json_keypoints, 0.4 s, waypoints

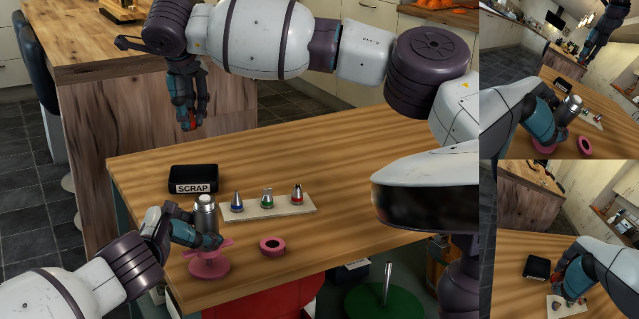R 924 49 218, -2 1 -100, 76 -64 -2, 17, tips 21 37 153, 30 78 155, 6 71 154. L 696 107 85, 22 -86 -47, -97 -26 0, 39, tips 21 -26 153, 30 -85 155, 6 -86 154. Camera -120 368 647, 83 -34 -44, -39 -92 -3
{"right": {"points": [926.1, 47.7, 337.5, 909.6, 61.1, 218.0, 937.8, 37.3, 217.1], "thumb": [21.4, 37.1, 153.0], "index": [29.8, 77.5, 154.6], "middle": [6.1, 71.3, 154.2]}, "left": {"points": [668.9, 209.7, 140.6, 667.3, 99.5, 84.7, 724.1, 114.5, 84.5], "thumb": [21.1, -26.0, 153.2], "index": [30.1, -84.8, 154.7], "middle": [5.5, -85.5, 153.9]}}

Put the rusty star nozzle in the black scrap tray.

{"right": {"points": [1017.4, 27.3, 237.0, 1009.2, 37.9, 117.3, 1022.5, 19.7, 116.9], "thumb": [23.1, 50.7, 149.3], "index": [29.2, 67.5, 151.6], "middle": [6.4, 67.5, 152.4]}, "left": {"points": [668.7, 210.1, 140.2, 674.5, 101.7, 84.6, 716.7, 112.8, 84.4], "thumb": [23.0, -57.8, 144.2], "index": [29.6, -64.7, 148.7], "middle": [5.5, -74.3, 150.0]}}
